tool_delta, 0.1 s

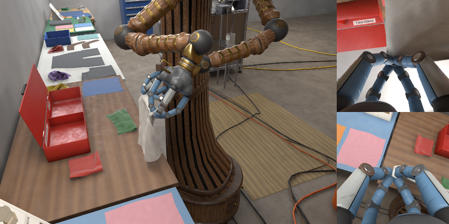R -52 448 751, -54 78 -30, 0 36 93, 4, tips 0 -12 175, 12 2 174, 0 11 174, -10 0 173. L -115 466 957, -89 29 -36, 46 58 -67, 3, tips 0 13 176, 11 2 174, -1 -10 174, -12 1 175. Base. Camera 1599, -2 51 86, 100 3 0

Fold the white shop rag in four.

R479505498500499490496t500507496i489498493m500489493r509501495 L505501488500500490497t500493496i490498493m501511493r512499492 B500500500
